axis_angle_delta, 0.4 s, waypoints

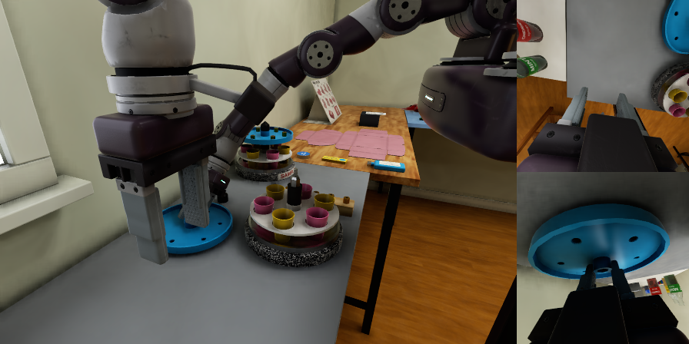R 585 91 33, 17 62 -77, -96 27 1, 31. L 384 340 211, 0 0 -100, -1 -100 0, 55. Base. Camera 209 515 370, 39 -84 -38, -91 -42 -1

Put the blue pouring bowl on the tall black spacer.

right position: -2.3 -0.8 8.6; rotation: -0.59 0.13 0.79 0.2; gripper: 0.1
left position: -0.1 0.0 0.0; rotation: 0.41 -0.88 0.23 0.1
base: 0.0 0.0 0.0
